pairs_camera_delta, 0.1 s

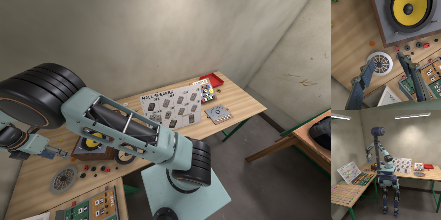R -527 224 540, 0 61 79, 100 -3 2, 64. Base. Head -24 52. Camera 1548, 0 -61 -79

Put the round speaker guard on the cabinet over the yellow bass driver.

position x=-28 y=+38 z=-23 rotation rx=+0.0 ry=-0.5 rz=+0.4 grip=-27 | base forward=+0 left=+0 turn_left=+0.0 | head pan=+0.1 tilt=+0.0
